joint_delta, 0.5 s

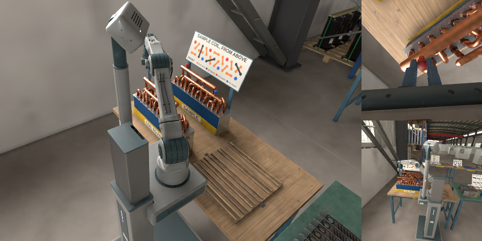R joints -69 45 -3 57 2 79 95, 311 593 279, 0 -1 -100, -49 -87 1, 17. Torso joints 536. Base. Camera -426 -605 1097, 50 59 -64, 79 -61 6

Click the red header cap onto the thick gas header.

R500506500509500486500483 B500500500
